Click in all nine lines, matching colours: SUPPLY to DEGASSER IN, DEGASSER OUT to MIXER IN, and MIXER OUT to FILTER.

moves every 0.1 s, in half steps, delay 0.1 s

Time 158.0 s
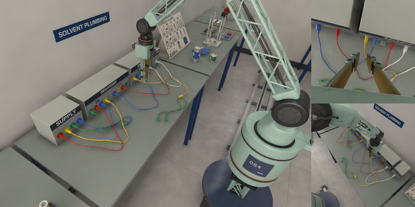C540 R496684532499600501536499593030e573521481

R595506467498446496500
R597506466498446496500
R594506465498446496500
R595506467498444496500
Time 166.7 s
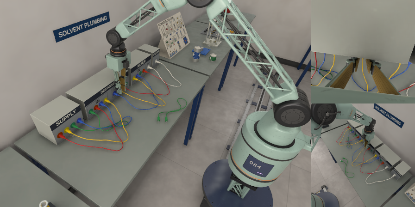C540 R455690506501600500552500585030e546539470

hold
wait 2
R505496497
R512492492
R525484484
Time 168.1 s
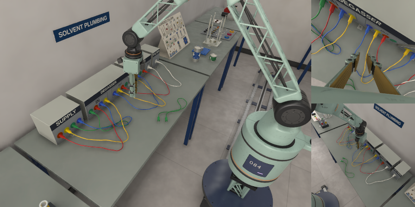C540 R479684490499600501506500600030e563519458

R567504453498434496500
R567506453498434496500
R564506452498434496500
R566504452498434496500
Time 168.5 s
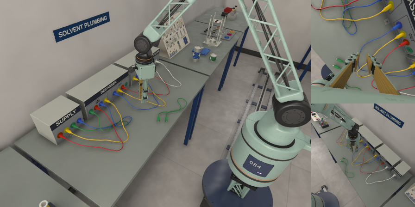C540 R494686479499600501456499590030e571512453

R565504454498434496500
R565504454498434496500
R564504452498434496500
R564506452499434498500
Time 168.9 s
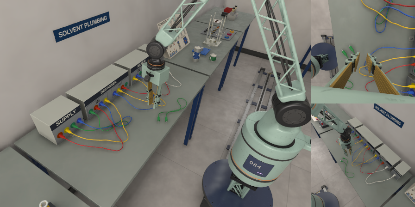C540 R508687469499600501417499556030e578507447

R565504454499436498500
R556504460498442496500
R545504468498452496500
R528502480498470496500
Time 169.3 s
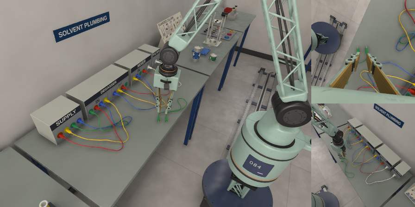C540 R521688459499600501401498512030e584503443

R513500490498486496500
R503500496
R502502499
hold
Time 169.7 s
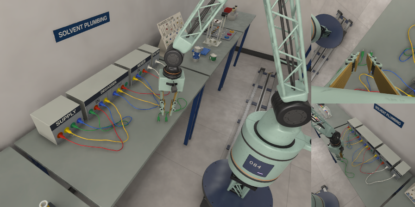C540 R524688457500600501400500502030e584502442

hold
hold
R499508503
R501520506
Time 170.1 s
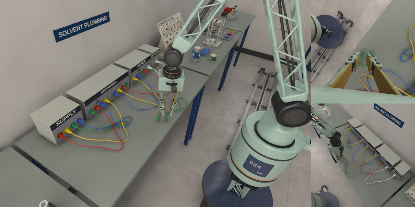C540 R524688457500600500400500502030e583503443

R501534511
R502544514
R501546513
R501540506
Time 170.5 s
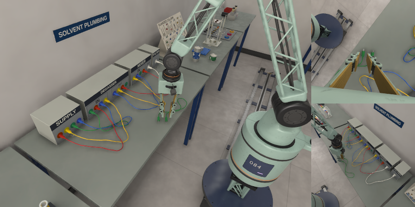C540 R525696460500600500400500502030e576508446

R501526502
R501512502
hold
R500502500
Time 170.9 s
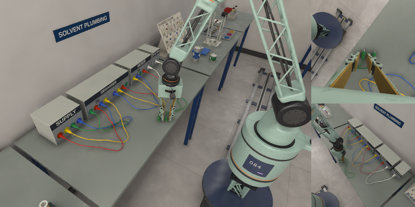C540 R525701460500600500400500502030e573510447

hold
R500500500500500500470
hold
hold
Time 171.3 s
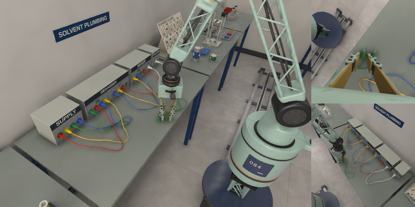C540 R525701460500600500400500502023e573510447

hold
hold
hold
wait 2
R500492500
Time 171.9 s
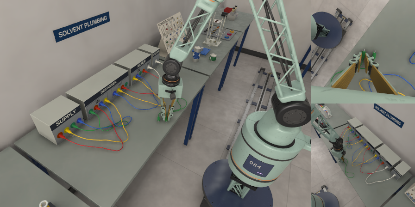C540 R525701460500600500400500502012e573510447

R500482500
R500460500
R497440504500502500500
R496432515500510500500
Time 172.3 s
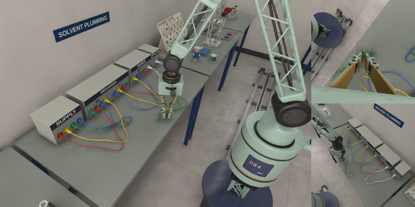C540 R525693461499600500400499503012e580505445

R489440534499522498500
R481458562499542498500
R475480587499558498500
R471496602502566499500
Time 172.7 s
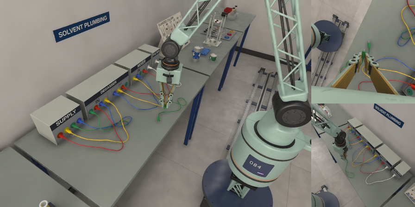C540 R521683473500600499405500532012e586503450

R469500607503570501500
R469502607504570500500
R468502610504570500500
R468502610504572500500
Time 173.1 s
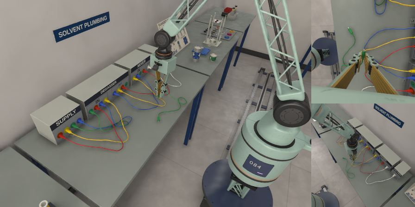C540 R514683497501600498434502576012e582508463

R469502609504572500500
R469502607504570500500
R467502608505570502500
R467504608505570502500
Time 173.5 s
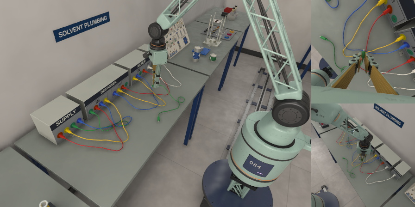C540 R507683520501600498483502599012e577515476

R469502607504570500500
R469502607504570500500
R470504605505568502500
R470510587505554502500
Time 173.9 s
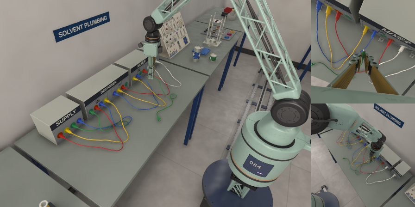C540 R500683543501600498535501593012e573525489

R470518567505538502500
R467528547505522502500
R468534530503508501500
R475528516
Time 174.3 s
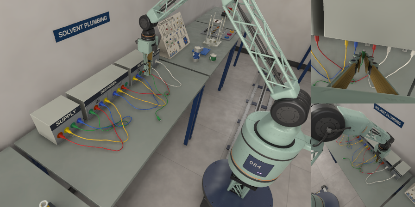C540 R493688554501600499552500585012e567533496

R486518507
R493506503
R496504502
hold
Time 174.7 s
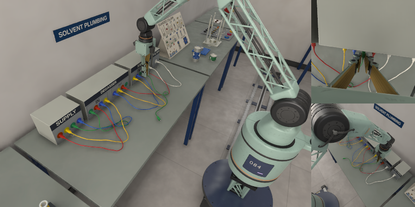C540 R491690556501600500552500585012e565535497

hold
hold
R497500504
R494502507
R493502508
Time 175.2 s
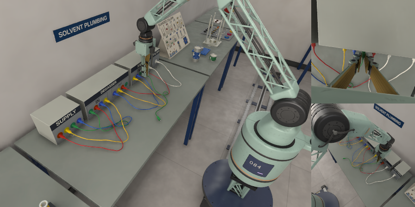C540 R491690556500600500552500585012e565536498

R490500507
R486500509501500502500
R485500509
R485500509
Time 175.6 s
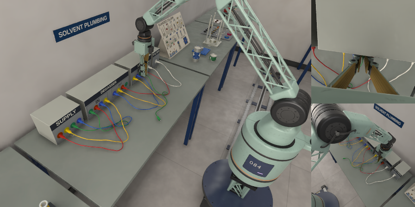C540 R489690558501600500552500585012e564538499

R481500511
hold
hold
R496500502
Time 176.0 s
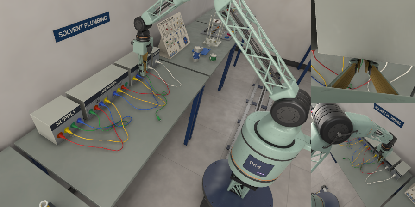C540 R487690558501600499552500585012e563539499

R502500499
hold
hold
R502500499499500498518
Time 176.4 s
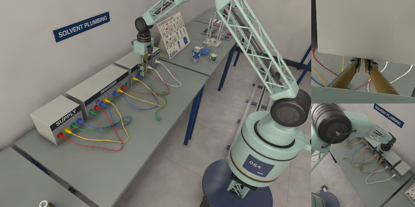C540 R488691558500600500552500585012e564538499

hold
hold
hold
hold
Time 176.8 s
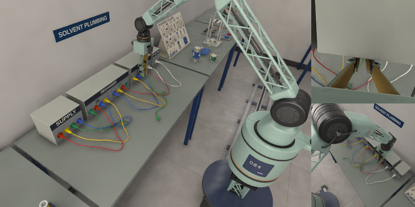C540 R488691558500600500552500585030e564538499

hold
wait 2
R505496496
R512492492
R525480484
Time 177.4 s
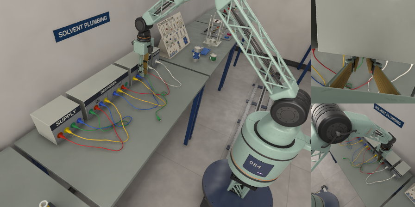C540 R489690557500600500552500585030e565537498

R537474476500498500500
R542470463500488500500
R539476451499478498500
R528488438499462498500
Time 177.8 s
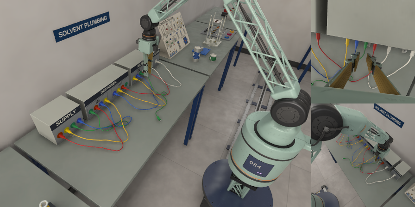C540 R497684550499600501545500589030e572527492

R521498426499446498500
R515502418499438498500
R514502416499434498500
R514504416498434496500
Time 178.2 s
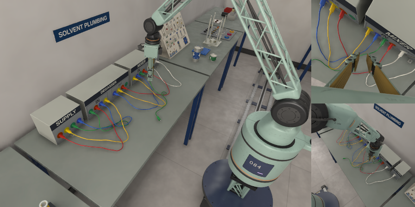C540 R501684532499600501500499600030e574520482

R515504418496434497500
R515504418496434497500
R514504416497434499500
R514504416497434499500
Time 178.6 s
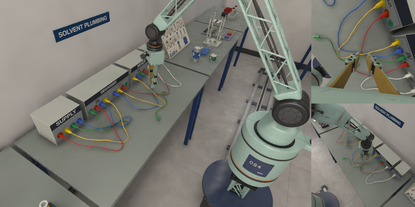C540 R504685514499600501451499587030e575515472

R516504417497434499500
R515504418497434499500
R514504416496434497500
R512504417496434497500
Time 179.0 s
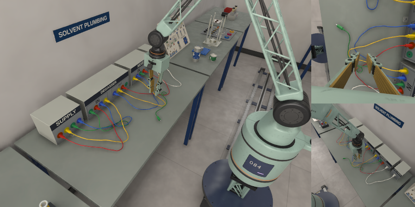C540 R508686495499600501414499552030e577511462

R515504418497434499500
R515504418497436499500
R514504416497434499500
R515504418497434499500
